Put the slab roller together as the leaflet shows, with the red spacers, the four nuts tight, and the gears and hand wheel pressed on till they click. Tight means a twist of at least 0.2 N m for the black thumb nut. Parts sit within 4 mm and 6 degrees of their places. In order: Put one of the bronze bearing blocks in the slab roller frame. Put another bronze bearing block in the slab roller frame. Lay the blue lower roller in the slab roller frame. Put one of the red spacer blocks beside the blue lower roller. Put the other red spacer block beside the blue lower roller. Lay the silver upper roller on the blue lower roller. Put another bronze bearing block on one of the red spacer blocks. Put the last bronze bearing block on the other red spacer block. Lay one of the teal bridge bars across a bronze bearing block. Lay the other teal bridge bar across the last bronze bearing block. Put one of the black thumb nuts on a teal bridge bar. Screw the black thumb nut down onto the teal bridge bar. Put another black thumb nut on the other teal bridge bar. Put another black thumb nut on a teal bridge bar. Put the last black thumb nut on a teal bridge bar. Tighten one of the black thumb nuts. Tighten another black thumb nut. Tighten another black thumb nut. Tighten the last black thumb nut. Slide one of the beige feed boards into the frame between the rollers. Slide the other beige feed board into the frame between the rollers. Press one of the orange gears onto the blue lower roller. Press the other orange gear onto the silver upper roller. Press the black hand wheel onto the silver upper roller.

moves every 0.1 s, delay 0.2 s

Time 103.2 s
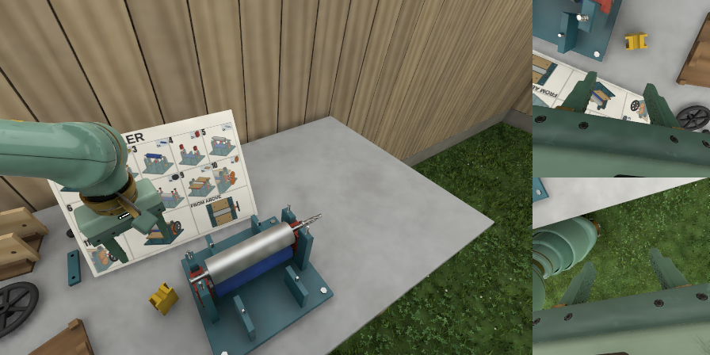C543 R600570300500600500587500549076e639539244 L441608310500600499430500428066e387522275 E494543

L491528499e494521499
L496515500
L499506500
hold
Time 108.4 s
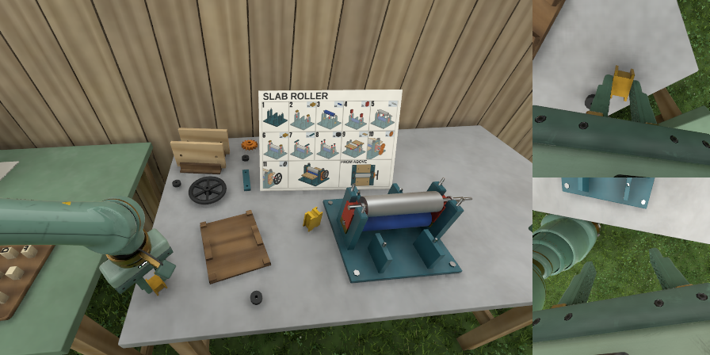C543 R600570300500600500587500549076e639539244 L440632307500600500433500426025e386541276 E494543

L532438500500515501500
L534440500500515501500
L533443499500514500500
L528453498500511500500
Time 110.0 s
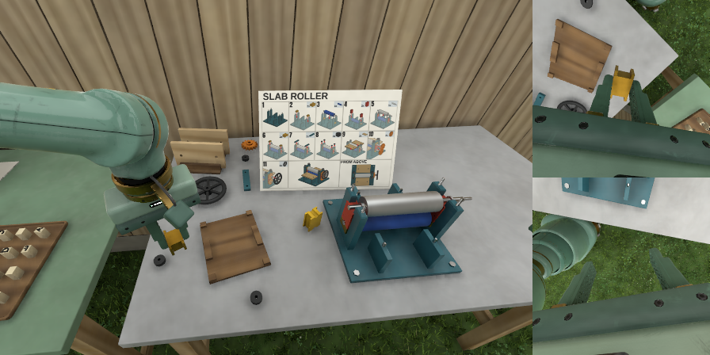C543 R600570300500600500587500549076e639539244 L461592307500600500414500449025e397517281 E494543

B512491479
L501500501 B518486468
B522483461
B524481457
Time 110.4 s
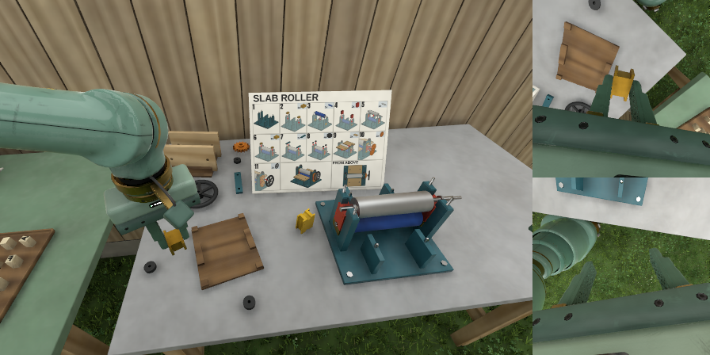C543 R600570300500600500587500549076e638539245 L461592307500600500414500449025e396517279 E494543

B523481457
B522482460
B518485467
B513490477
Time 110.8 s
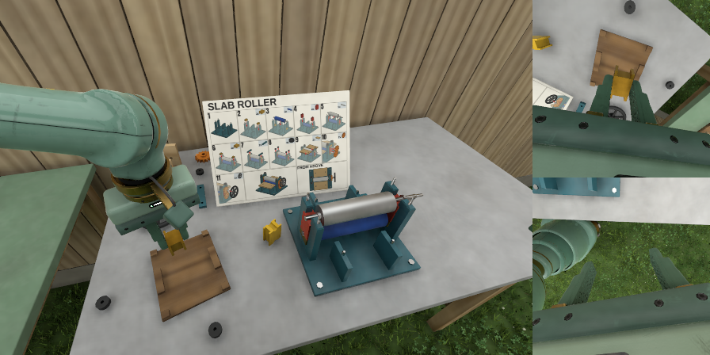C543 R600570300500600500587500549076e638539244 L461593307500600500414500449025e397517281 E494543

B507495488
B505497493
B507497489
B513494480
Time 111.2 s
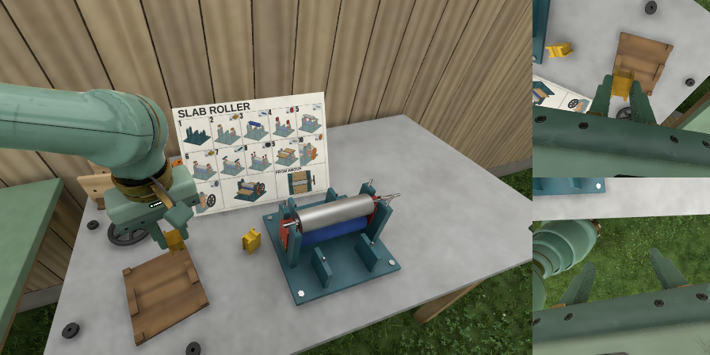C543 R600570300500600500587500549076e639539244 L461593307500600500414500449025e397517281 E494543

B519491471
B523489465
B524488462
B525488461
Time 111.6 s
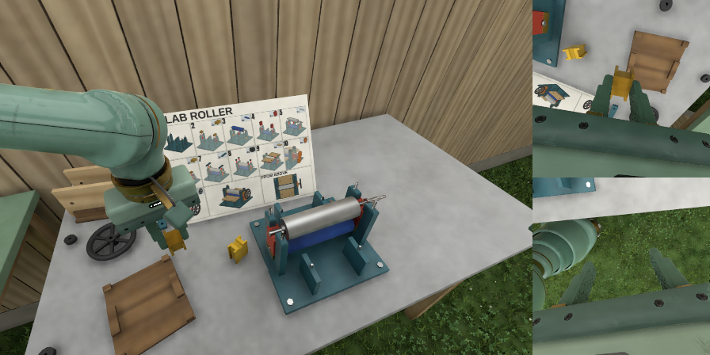C543 R600570300500600500587500549076e638539244 L461593307500600500414500449025e395517278 E494543

B524488463
B522490467
B517492474
B511495483
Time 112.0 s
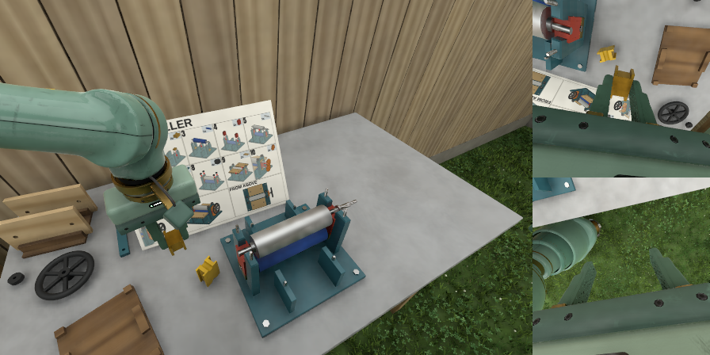C543 R600570300500600500587500549076e638539243 L461593307500600499414500449025e397517281 E494543

B505497492
hold
hold
hold
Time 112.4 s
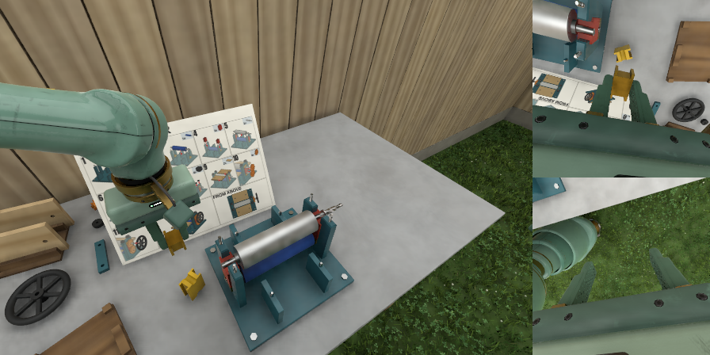C543 R600570300500600500587500549076e638539244 L461593307500600500414500449025e397517281 E494543

hold
L514497499
L530494498
L543492499
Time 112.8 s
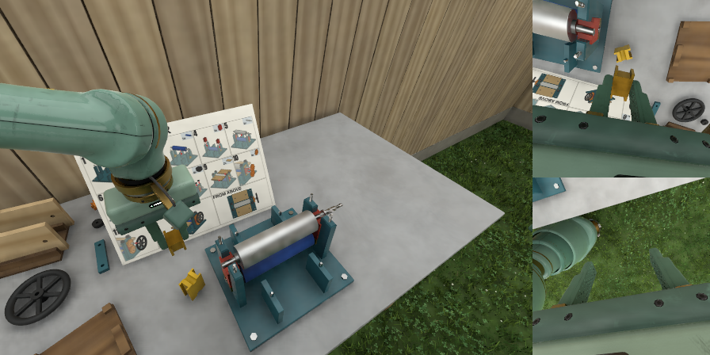C543 R600570300500600500587500549076e639539244 L463592307500600500414500449025e399516282 E494543

L547492500
L538500499
L523508499
L510508500
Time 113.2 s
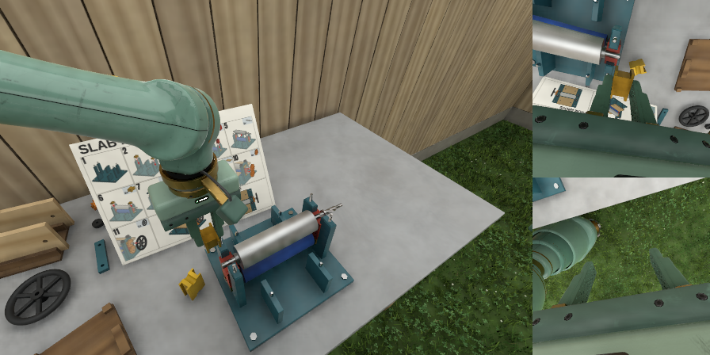C543 R600570300500600500587500549076e638539244 L478590307499600499414499449025e410513288 E494543

hold
hold
hold
hold
hold
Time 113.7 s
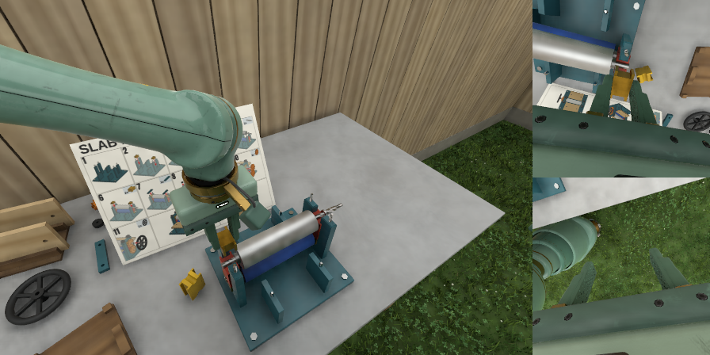C543 R600570300500600500587500549076e639539244 L483593307500600500414500449025e416514290 E494543

L500499500
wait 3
L499509500499501499500
L499518500
L499522500499501500500
L499518499
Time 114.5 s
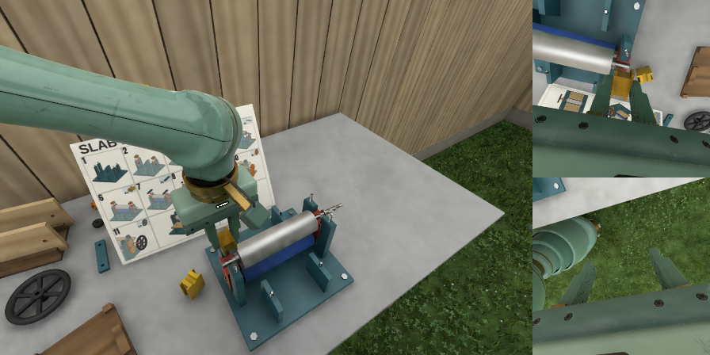C543 R600570300500600500587500549076e639539244 L482595307501600499414500449025e416517291 E494543

L500511498
L500503499500500499500
hold
hold
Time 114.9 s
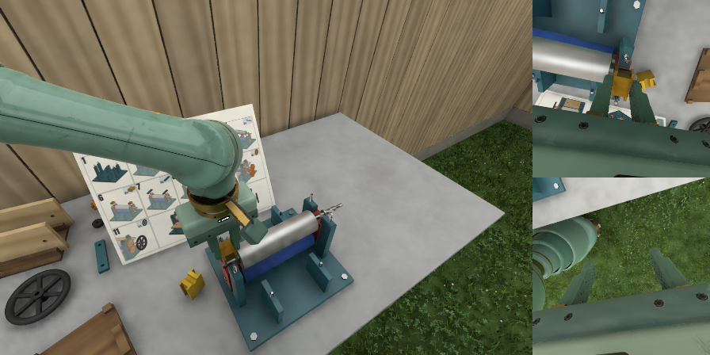C543 R600570300500600500587500549076e639539244 L482602307500600498413499450025e416520293 E494543

hold
L500501500
L500504500501500501500
L499505500
L499504499
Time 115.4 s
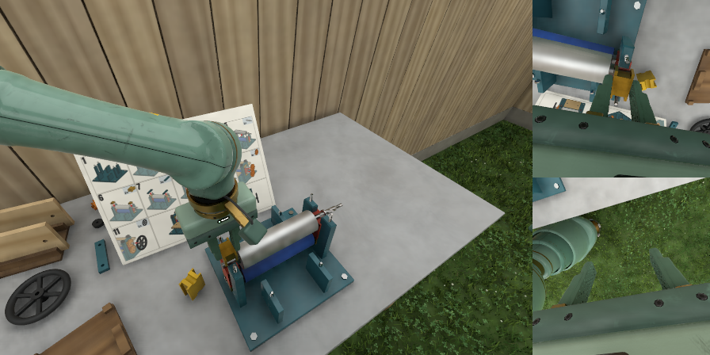C543 R600570300500600500587500549076e639539244 L482602307501600498413500450025e416521293 E494543

L499504499
L500505499
L500505500
L500504500
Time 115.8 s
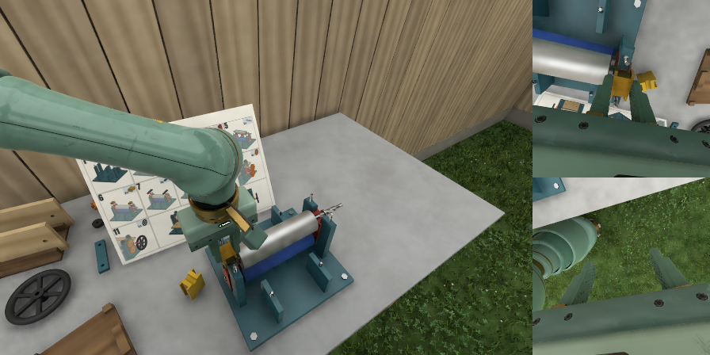C543 R600570300500600500587500549076e639539244 L482604307500600499413499450025e417522293 E494543

hold
L499500499
hold
hold
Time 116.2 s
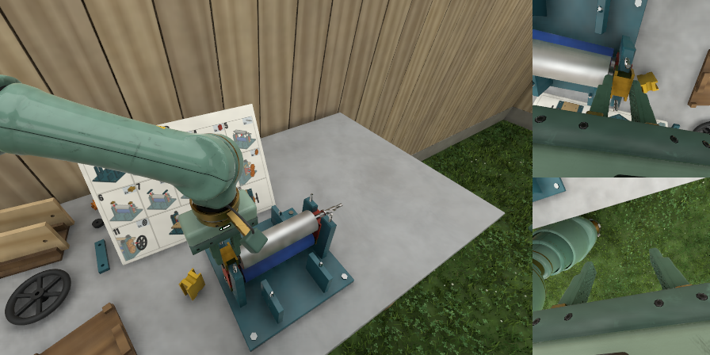C543 R600570300500600500587500549076e639539244 L482606307500600499413500450025e417523293 E494543

L500500499500500500510
L500500499500500500509
hold
hold
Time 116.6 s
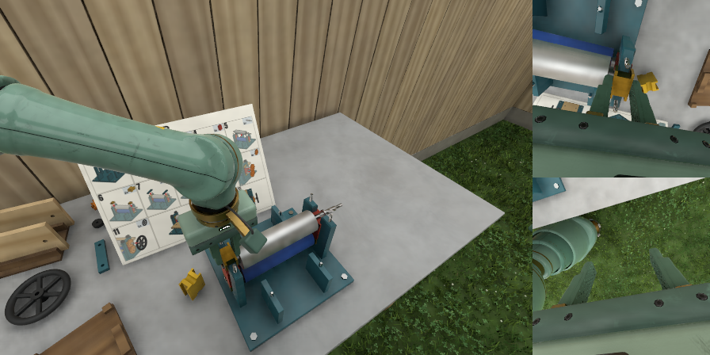C543 R600570300500600500587500549076e639539244 L482606307500600499413500450035e417523293 E494543

L498491500
L495476501
L482467504502504499500
L464467509503509498500
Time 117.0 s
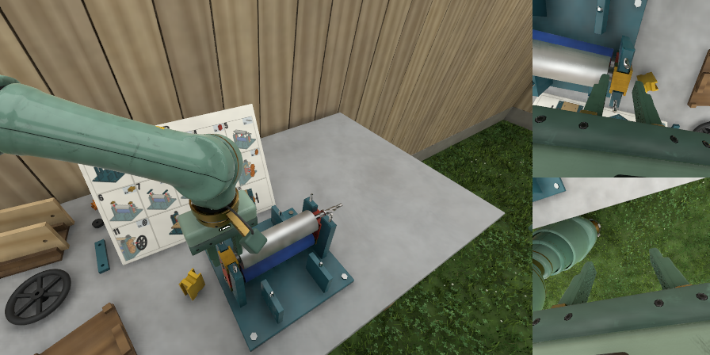C543 R600570300500600500587500549076e639539244 L482605307500600499413500450034e416522293 E494543

L448472514504513498500
L441479516505516498500
L439486516507519497500
L438491517508520497500
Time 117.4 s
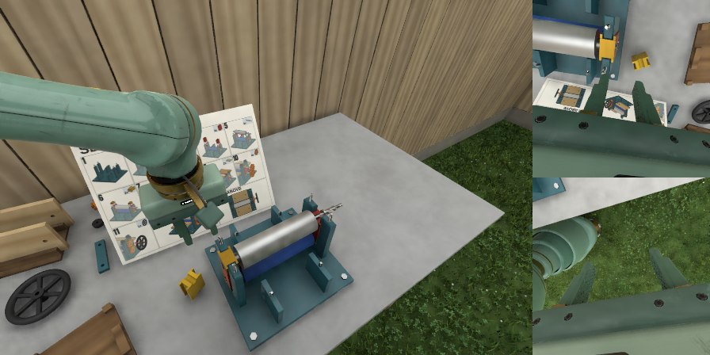C543 R600570300500600500587500549076e639539244 L469592310503600503409504460034e402517285 E494543

L436494517508521498500
L436495517509522499500
L437496517510522500500
L438497517510522500500
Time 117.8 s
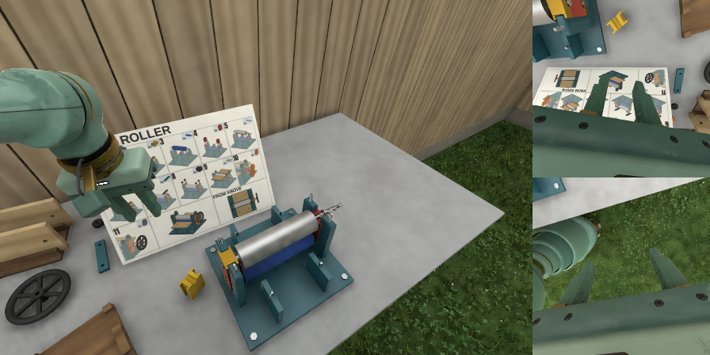C543 R600570300500600500587500549076e639539244 L444587317510599512401512488034e381524268 E494543

L437498517510521500500
L437499517511521501500
L437500517511520502500
L437501516511519502500
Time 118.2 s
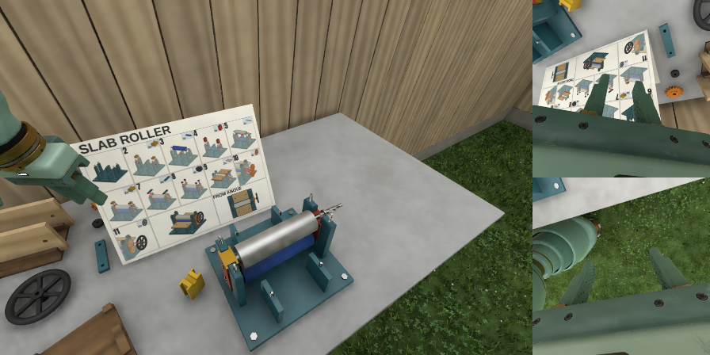C543 R600570300500600500587500549076e639539244 L414586325518596522404512525034e368535249 E494543

L438502516510517502500
L439503516509515502500
L448503515508512502500
L459503512506508501500
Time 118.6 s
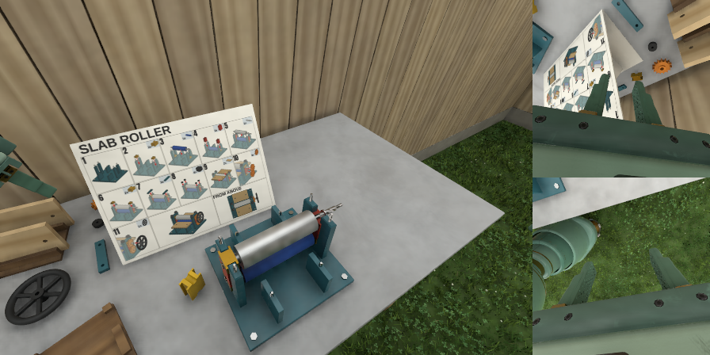C543 R600570300500600500587500549076e639539244 L391587331523593529413506548034e366538244 E494543

L472502508503504501500
L481502505
L490501503501500501500
L496501501
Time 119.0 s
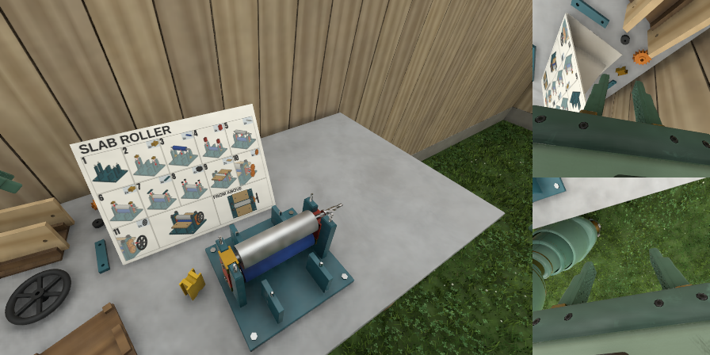C543 R600570300500600500587500549076e639539244 L373588336526591533420501560034e367540246 E494543

hold
hold
hold
hold
L500499500
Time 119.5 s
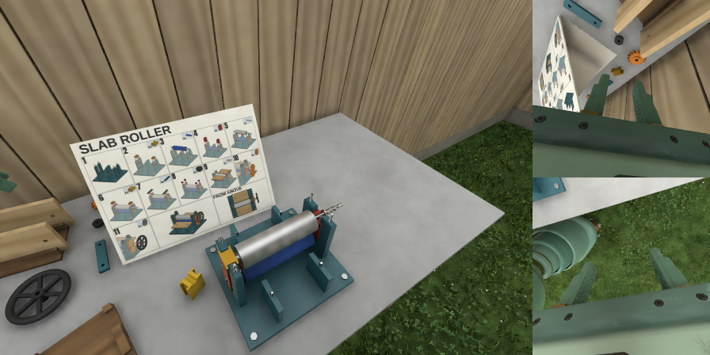C543 R600570300500600500587500549076e639539244 L371588336525590534420500559034e367540246 E494543

hold
L501500501
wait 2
L500499499
L499499497499498499513
L494496487496488495500
L489494475492477491500
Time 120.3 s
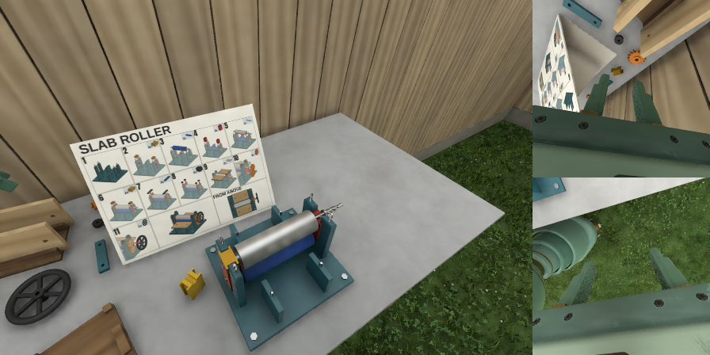C543 R600570300500600500587500549076e639539244 L371589337525591534419500559034e367540246 E494543

L485491467488465487500
L483489466485458485500
L483489467484454484500
L485490469484453484500
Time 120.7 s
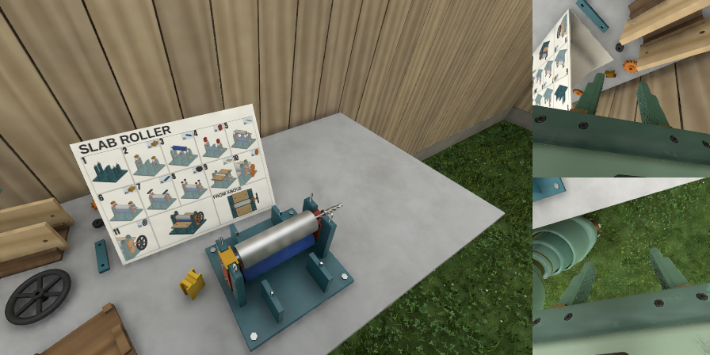C543 R600570300500600500587500549076e639539244 L366586326525591532405518524047e364539237 E494543

L485491470484453484500
L486491471483453484500
L486491472483452485500
L486490472484452486500
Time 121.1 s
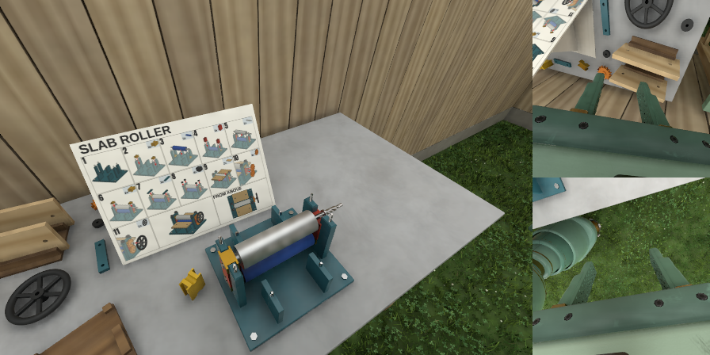C543 R600570300500600500587500549076e639539244 L360582315525592529414535463047e363539229 E494543

L485490471484452487500
L485490471484452487500
L485490470484452488500
L484490468484453488500
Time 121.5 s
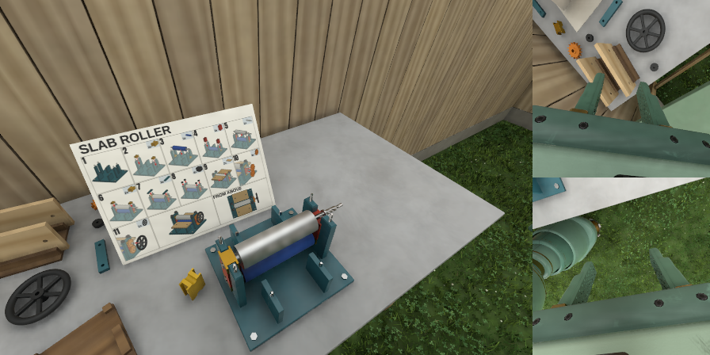C543 R600570300500600500587500549076e639539244 L354579303525594525467532411047e363540222 E494543

L483489467485456489500
L484489468486461491500e501504487
Re500502501 L487492474490473495500e501505491
L490494482495486497500
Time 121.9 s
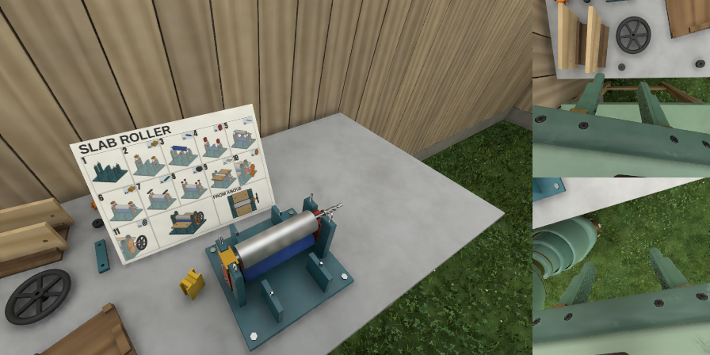C543 R600570300500600500587500549076e639539244 L347574289525595520541508409047e363541214 E494543

L495496490498495499500
hold
hold
hold
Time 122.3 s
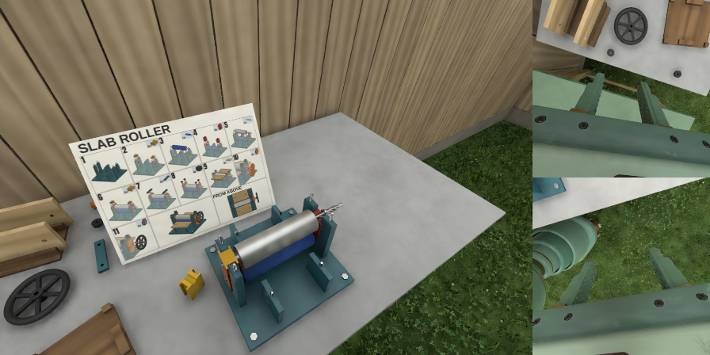C543 R600569300500600500587500549076e639539244 L343571282525595519558501419047e363541212 E494543

B500500499
B501501493
B502504481
B504507467
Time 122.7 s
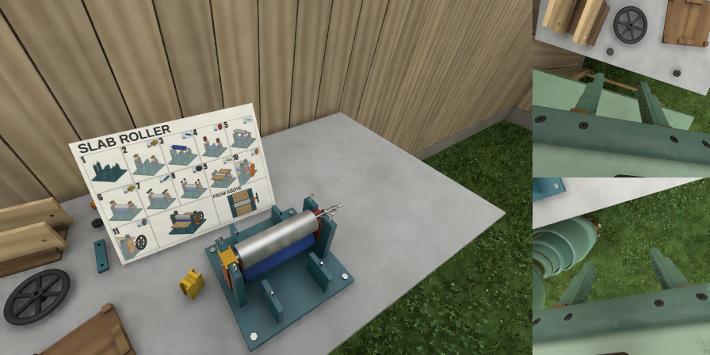C543 R600569300500600500587500549076e639539244 L343571282525595518558501419047e363541212 E494543

B505510454
B506513443
B507515434
B509516427
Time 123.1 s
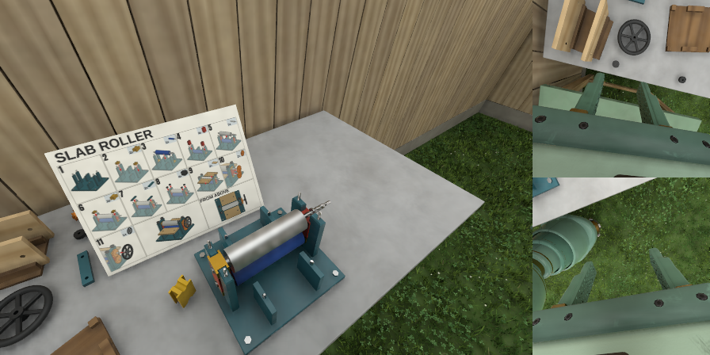C543 R600569300500600500587500549076e639539241 L344571282525595518558501419047e362541215 E494543

B509516423
B509516421
B509516423
B509516428
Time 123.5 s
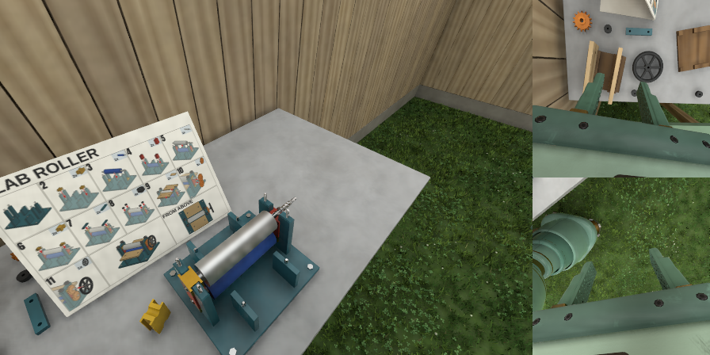C543 R600569300500600500587500549076e639539240 L344571282525595518558500418047e362541216 E494543

B507515435
B506512444
B505509455
B504507468
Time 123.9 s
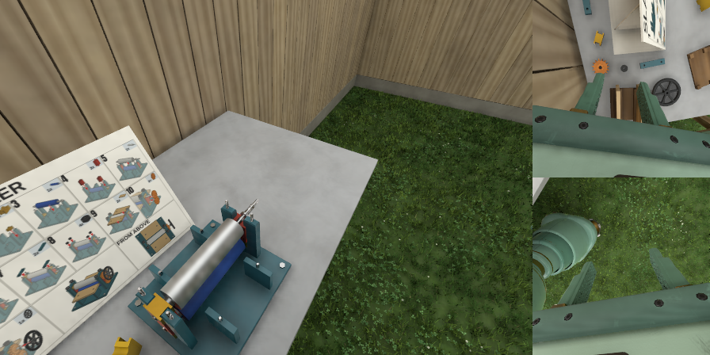C543 R600569300500600500587500549076e639539244 L344571282525595518558500418047e363541212 E494543

B502504482
hold
hold
hold
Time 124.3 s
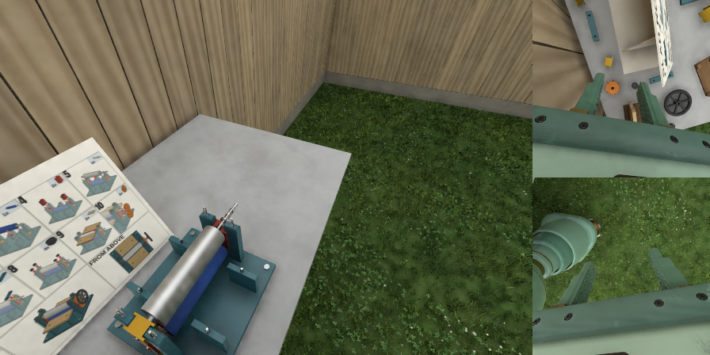C543 R600569300500600500587500549076e639539244 L344571282525595518558500418047e363541212 E494543

hold
hold
hold
hold
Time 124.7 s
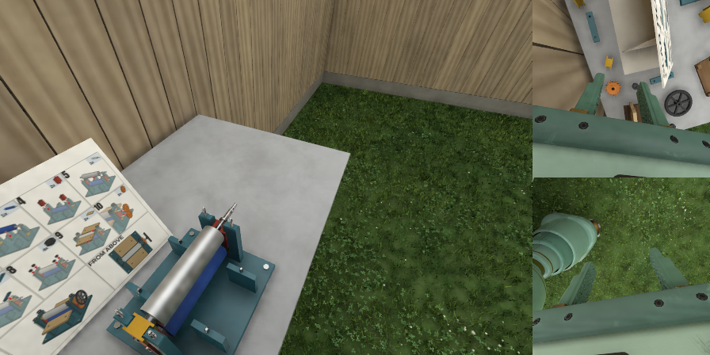C543 R600569300500600500587500549076e639539244 L343571282525595518558501419047e363541212 E494543

hold
L499513500
L499527501
L499539500
L499544500
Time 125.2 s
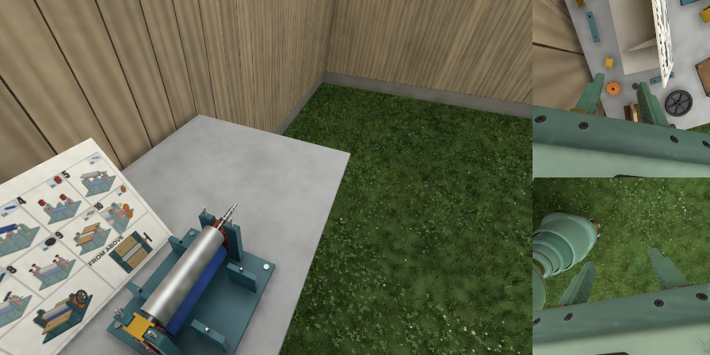C543 R600569300500600500587500549076e639539244 L343573282525595518558501419047e363541211 E494543

L499547500500500500500
L500548500
L500548500
L500548499
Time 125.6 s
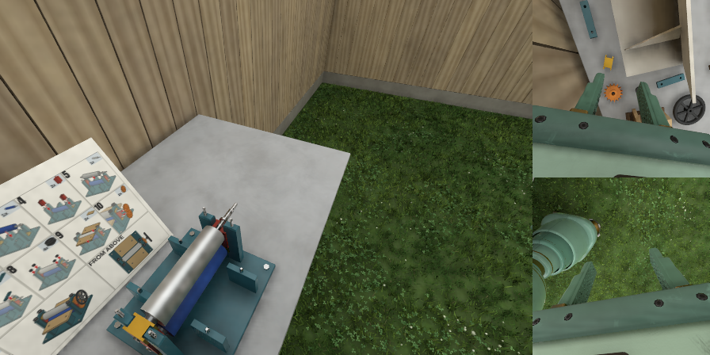C543 R600569300500600500587500549076e639539244 L343593282525595518558500418047e363543209 E494543

L500547500
L500544500
L499534500
L499522500
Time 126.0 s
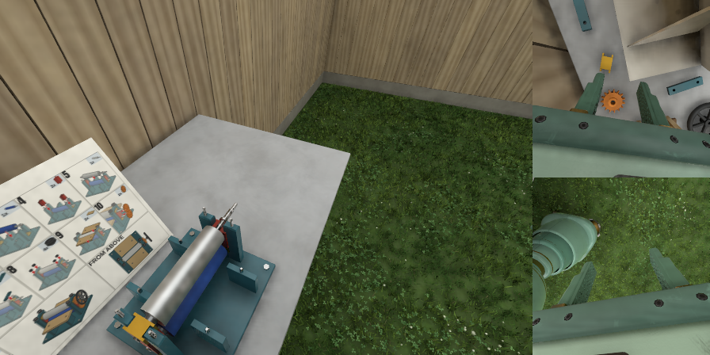C543 R600569300500600500587500549076e639539244 L343613282526595518558500418047e363543212 E494543

L500511500
hold
hold
hold
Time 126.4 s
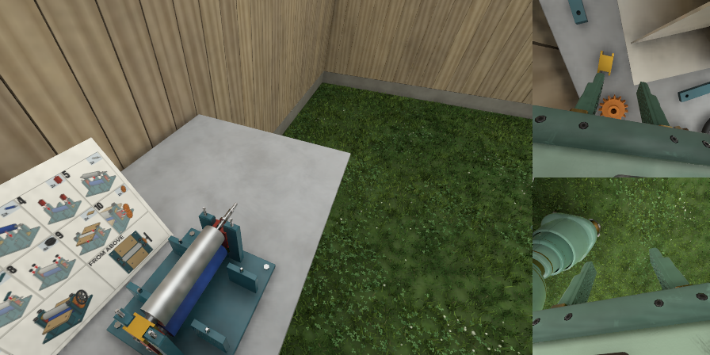C543 R600569300500600500587500549076e639539244 L343621282525595518558500419047e363544214 E494543

L500507506
L500514513
L500518517
L500518516500500501500
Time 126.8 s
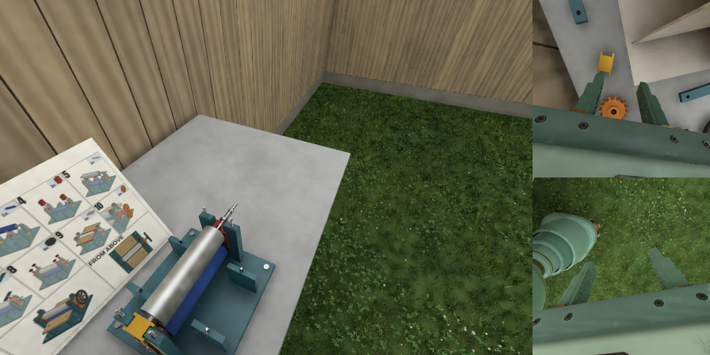C543 R600569300500600500587500549076e639539244 L343622283525595518558500419047e363544215 E494543

L503521512
L506524507
L506523505
L505518503
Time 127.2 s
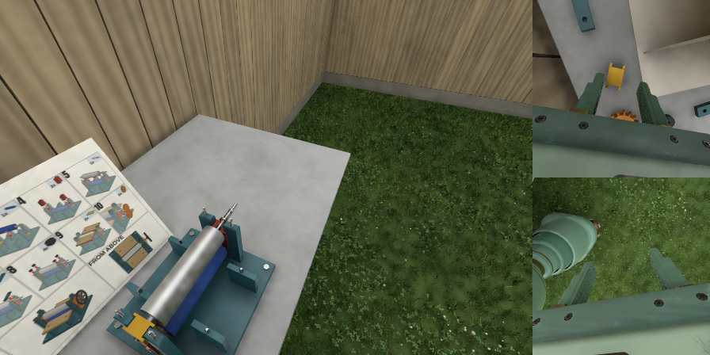C543 R600569300500600500587500549076e639539244 L344630289525595518558500418047e363545224 E494543

L503510502
hold
hold
hold
